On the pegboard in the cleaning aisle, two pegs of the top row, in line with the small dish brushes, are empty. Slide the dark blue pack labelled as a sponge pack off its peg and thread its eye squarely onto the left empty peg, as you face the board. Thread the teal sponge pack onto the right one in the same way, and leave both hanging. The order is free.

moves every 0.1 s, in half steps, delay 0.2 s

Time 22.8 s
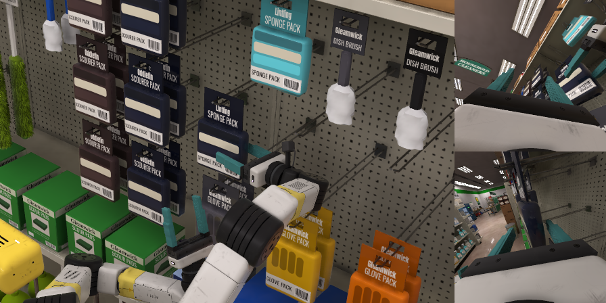C529 R508737673433505574574500567078e515708547 L479755640480405526579500561080e412827655

R499498497500500500460
R499498497500500500460
R499498497500500500460
hold
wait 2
R500498496500500500460
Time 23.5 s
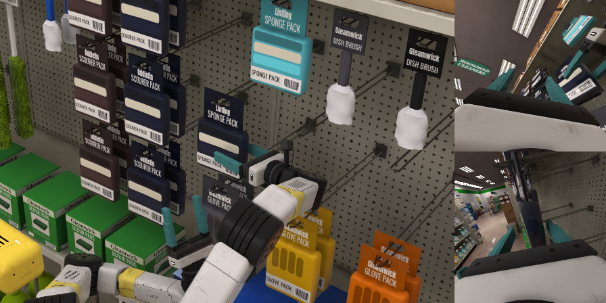C529 R508737674433505574574500567078e515709548 L479755640480405526579500561080e411827655

R500498496500500500472
hold
R499498497
hold
hold
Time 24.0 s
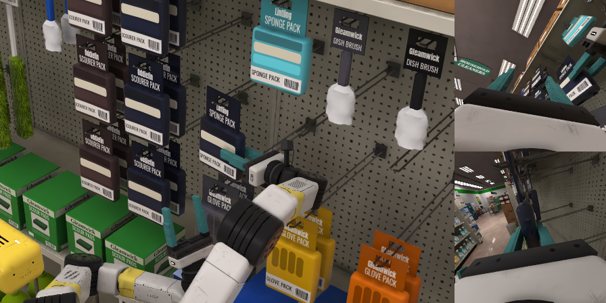C529 R508737674433505574574500567031e515708548 L479755640480405526579500561080e412827655

hold
R496490494
R494484489
R487484479
R479490472
R474492468
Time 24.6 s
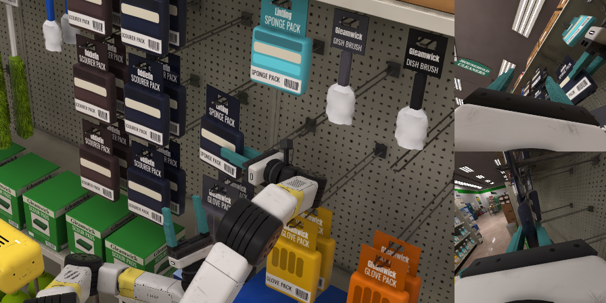C529 R507735672433506574574500567029e513707545 L479755640480405526579500561080e412827655

R473494465
R471490460
R468486457
R466484458
R462480461502500501500
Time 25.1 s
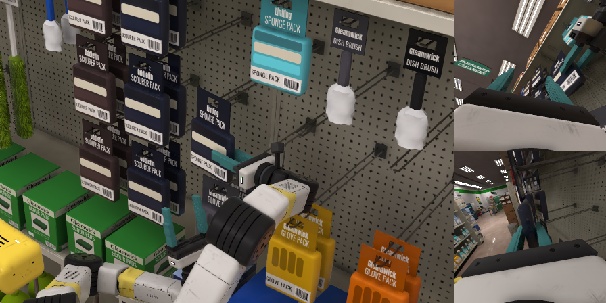C529 R500733663433505574574500567029e508700536 L479755640480405526579500561080e412827655

R453472463504502502500 L498490499
R441464465506506502500 L496480500
R431458467507506505500 L491466505
R431454469507506505500 L490454509
R439460475505506504500 L489454511
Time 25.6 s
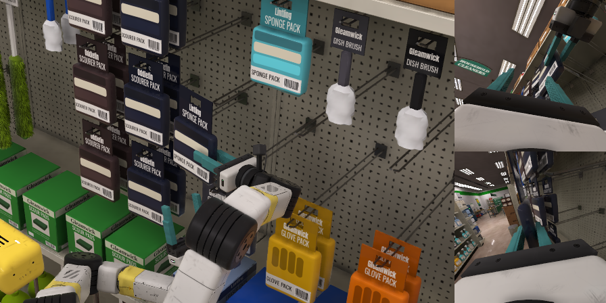C529 R489727654435503576576500565029e499695527 L479753641480405526579500561080e411826656

R450468479505506504500 L492460510
R468478484 L493472506
R482486490 L496482500
R492492494502500501500 L498492499
hold
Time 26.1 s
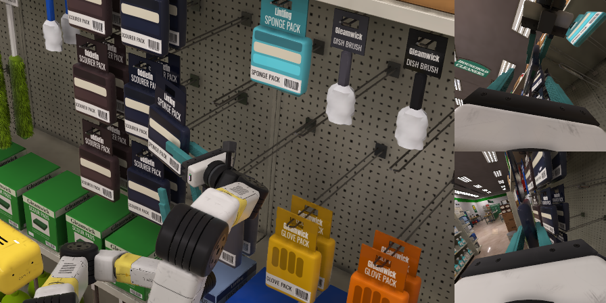C529 R474718648439497579579500561029e487690516 L476742644480405526579500561080e409819659

hold
L500498496
L499496497
L498488499
L497476501500500500480
L494460504
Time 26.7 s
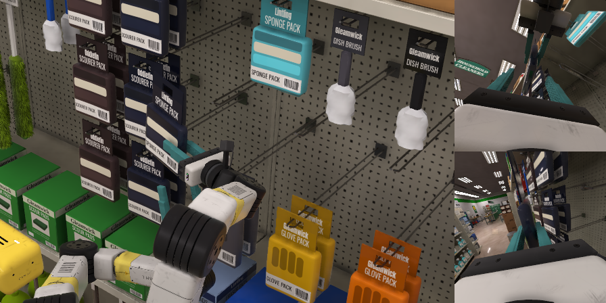C529 R473717648439497579579500561029e487690516 L476741644480405526579500561080e409818659

L490448509
L489446511
L490452509
L493464506
L495478502
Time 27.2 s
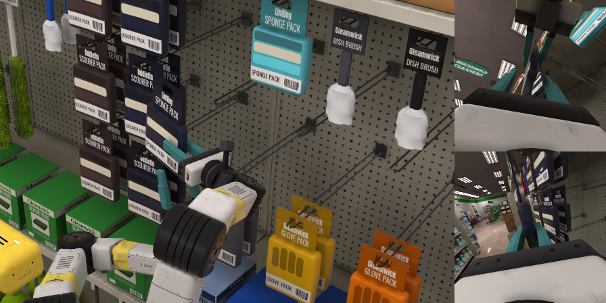C529 R473717648439497579579500561029e487690516 L474730647480405526579500561060e408811661

L498490499
L499496497
hold
L499498497500500500464
hold
hold
